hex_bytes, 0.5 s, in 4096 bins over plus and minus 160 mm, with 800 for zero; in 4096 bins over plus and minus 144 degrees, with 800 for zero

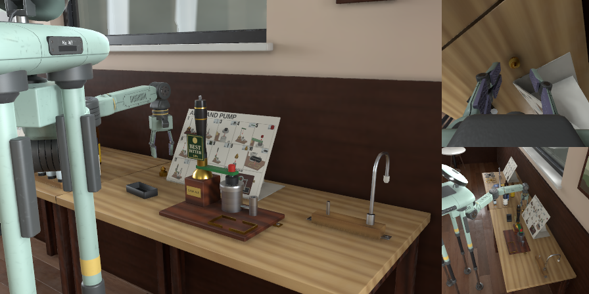R -243 423 1756, 0 100 0, 93 0 36, 56. Base. Camera 522, 0 23 97, 100 2 0

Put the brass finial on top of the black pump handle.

7DB7E890380080080087E800800800
